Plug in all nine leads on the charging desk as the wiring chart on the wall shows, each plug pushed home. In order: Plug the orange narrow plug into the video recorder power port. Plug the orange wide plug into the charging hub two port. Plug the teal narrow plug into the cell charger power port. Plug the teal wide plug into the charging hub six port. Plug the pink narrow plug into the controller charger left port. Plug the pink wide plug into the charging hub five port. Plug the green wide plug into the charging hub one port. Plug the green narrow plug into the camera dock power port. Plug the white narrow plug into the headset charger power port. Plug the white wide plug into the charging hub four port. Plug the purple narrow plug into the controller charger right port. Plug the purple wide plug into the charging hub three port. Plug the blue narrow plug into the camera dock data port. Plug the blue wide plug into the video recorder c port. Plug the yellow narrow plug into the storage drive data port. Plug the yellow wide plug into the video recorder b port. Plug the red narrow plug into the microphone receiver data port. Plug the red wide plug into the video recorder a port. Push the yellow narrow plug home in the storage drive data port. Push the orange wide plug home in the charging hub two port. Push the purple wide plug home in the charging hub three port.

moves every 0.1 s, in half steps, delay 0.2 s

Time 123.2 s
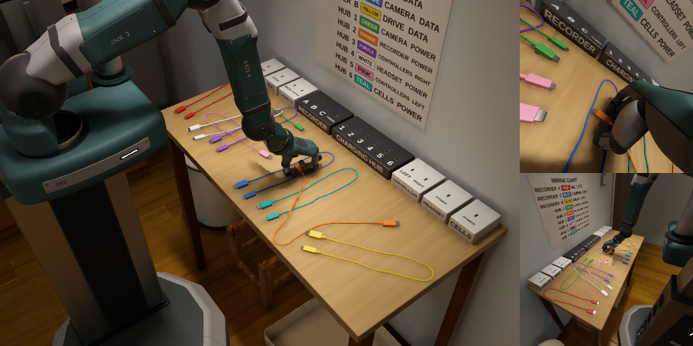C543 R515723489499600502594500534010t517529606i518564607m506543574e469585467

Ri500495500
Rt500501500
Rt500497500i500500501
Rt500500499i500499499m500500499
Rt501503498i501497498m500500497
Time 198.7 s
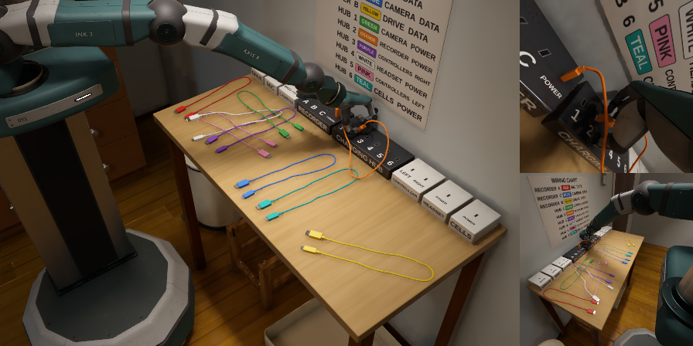C543 R558711514529592475585488551011t517528606i517565608m506543574e445620499

R503500497
R503502495
R504502493500502500500t500501500
R502502490
hold
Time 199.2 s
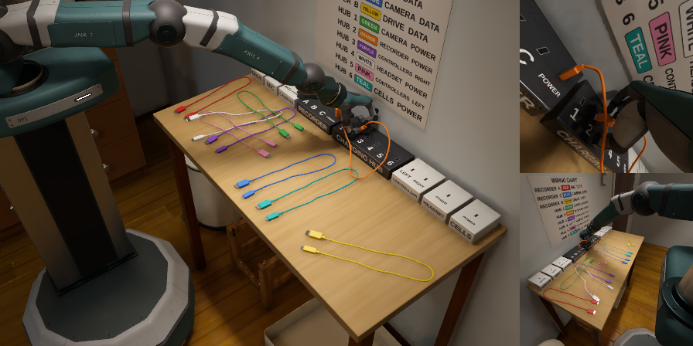C543 R559711513528592474586488550011t517528606i517565608m506544574e445621499

hold
hold
hold
hold
hold
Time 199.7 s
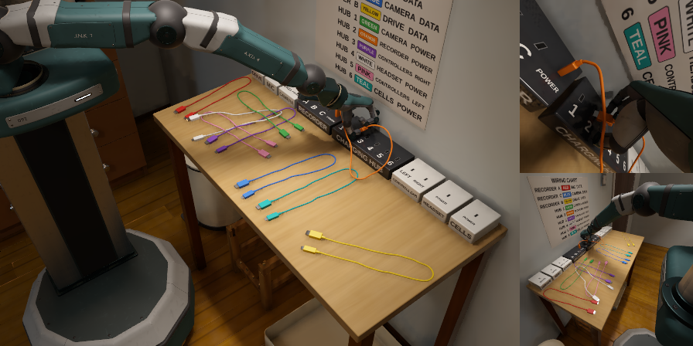C543 R559711512528592474586488550010t517529606i517565608m506543574e445621499

hold
Rt500499500
hold
Rt500505500i500495500
Rt500505500
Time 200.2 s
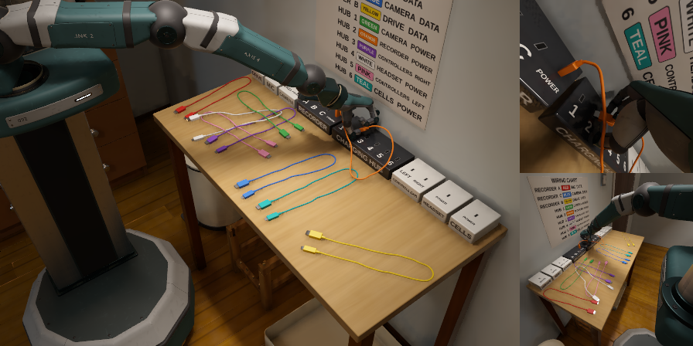C543 R559711513528592474586488550011t517528606i517565608m506543575e445621499

Ri500495500
Rt500499499i500499499
Rt501503498i501495497m500500498
Rt501507496i501492495m500500497
Rt501508496i502492496m500500497
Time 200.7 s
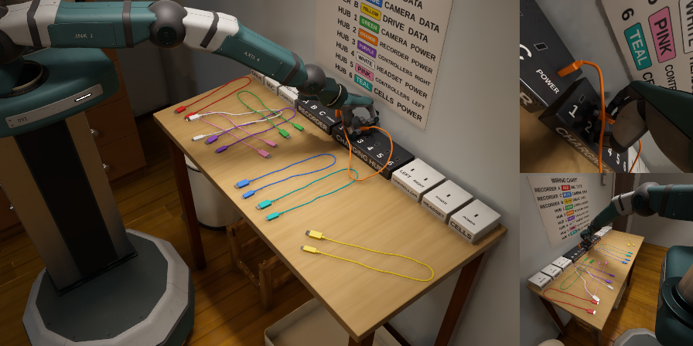C543 R559711513528592474586488550007t517531606i518562608m506543574e445621499

Rt501509497i502492497m500500497
Rm500500497
Ri501492497m500500497
Rt501509496m500500497
hold
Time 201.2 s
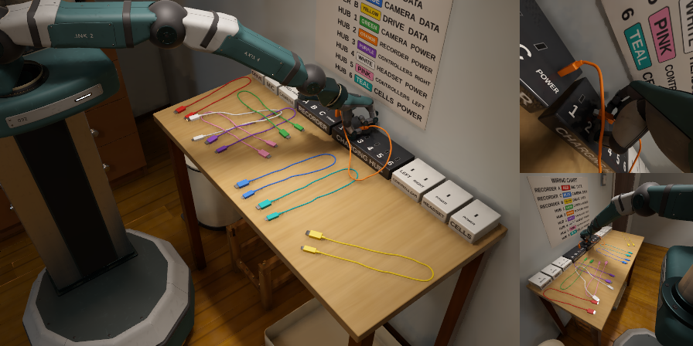C543 R559711513528592474586487550005t517532607i519560607m506543569e445621499

Rm500500497
hold
Rm500500497
R500500502
R497498503502500500500t501507496i500494498m500501498
R496498507
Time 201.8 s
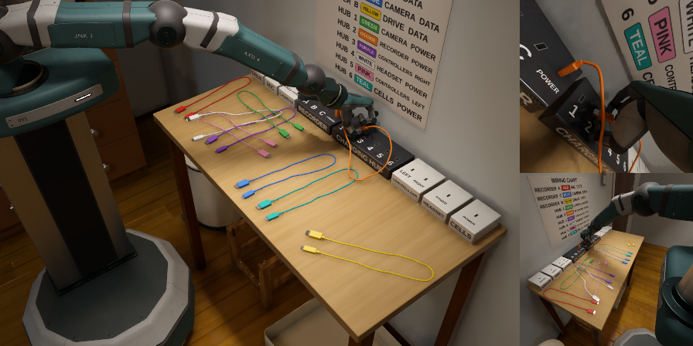C543 R559711513528592474586487550004t517532607i519560607m506543564e445621499

R494500509i501495498m500501499
R494502509t502506496m500501499
R494504509500498502500t502506497
R492506510
R492508510i501493497
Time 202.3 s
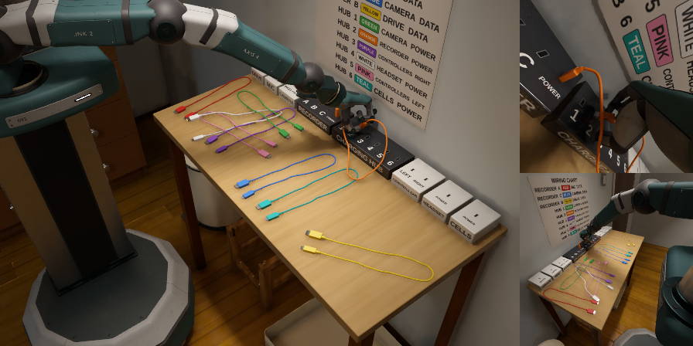C543 R558710514528593475586487550005t516533606i518561607m506545562e445619499

R492508510
hold
hold
hold
hold
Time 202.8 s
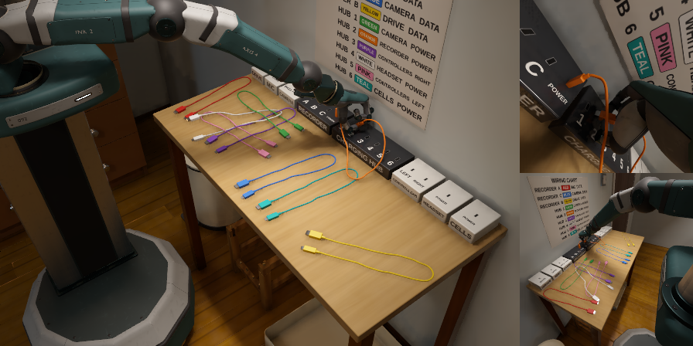C543 R557711516528593476585488551005t517533606i518560607m506545562e445618500

Ri501494498m500500501
Rt501502499i500498499m500499504
Rt501497501i500503500m500499506
Rt500496500i499505500m500498508
Rt500496500i499505500m500500506
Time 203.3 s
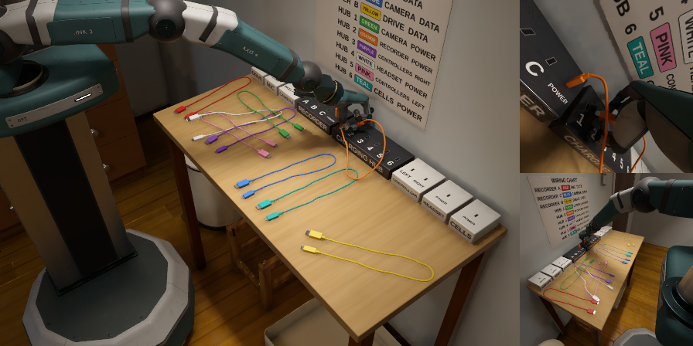C543 R557711516528593476585488551005t517532606i518561607m506544566e445618500

Rt500497500m500500506
Rt500499500i500501500m500500502
Rm500500502
Rm500500501
hold
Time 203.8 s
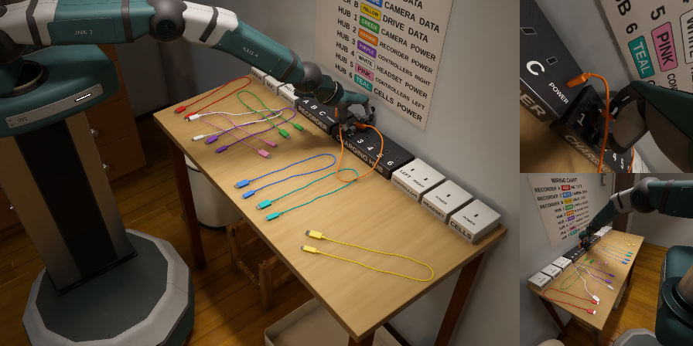C543 R557711516528593476585488551012t517528606i517566607m506543573e445618500

hold
hold
R502502500t500505500i500495500
R506502499
R506504499
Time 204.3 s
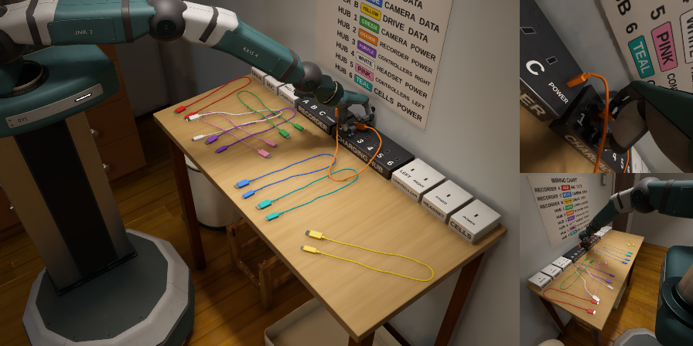C543 R557712516528593475585488551010t517529606i518565607m506543574e445619500

R504504499i500495500
R504502499
Rt500501500i500495500
Rt501502500i501495500
Rt501503500i501495500
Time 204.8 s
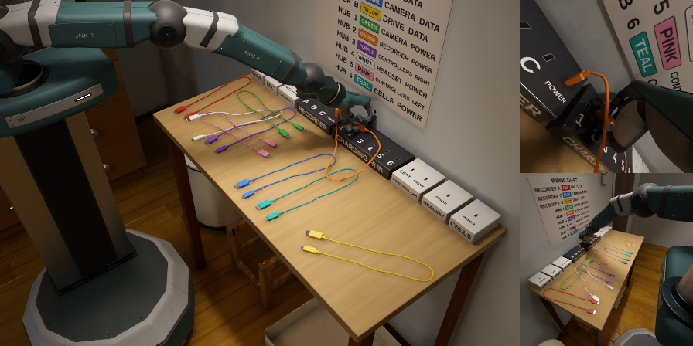C543 R558712516528593475585488551002t517533606i518558608m506543574e445622500

Rt500499500i500499500
Rt500502498i500498498m500500499
Rt500505497i501496497m500500497
Rt500507496i501494496
Ri501495497m500500497
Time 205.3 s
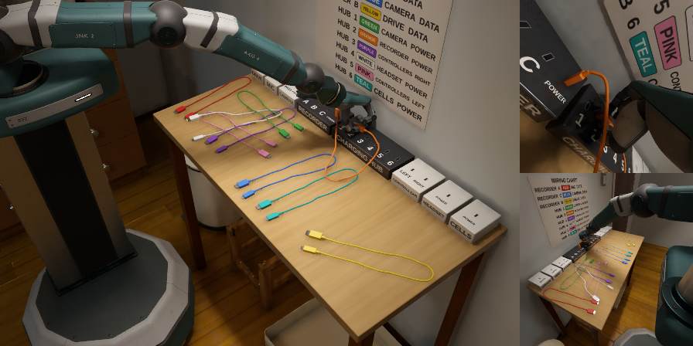C543 R558712516528593475585488551000t518535606i519556607m506543573e445622500

Rt500507498i501493497m500500497
Rm500500497
Rm500500497
Rt501507497m499498498
Rm499498498
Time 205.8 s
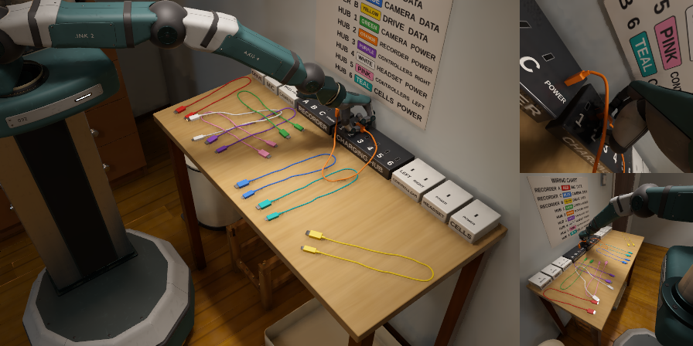C543 R558712516528593475585488551000t518535606i519555608m506544568e445622500

Rm499498498
Rm500499498
Rm500499498
hold
hold
hold
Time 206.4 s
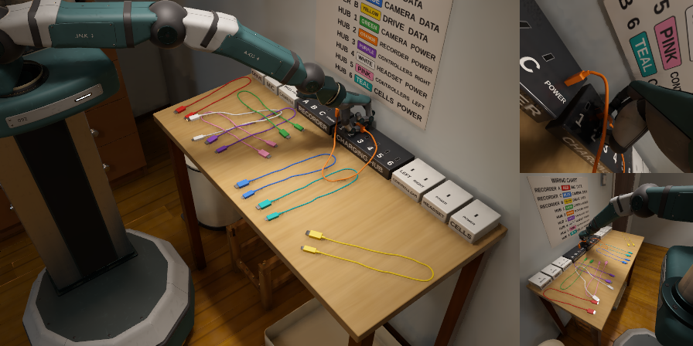C543 R558712516528593475585488551000t518535606i519555608m506541564e445622500

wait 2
Rt500503498i500497498m501503509
Rt500507497i501493496m501503506
R498496500t501510495i502491494m501503502
R498490500m500500497
R495476497495496503500m500500497
R488462491492494508500m500500497
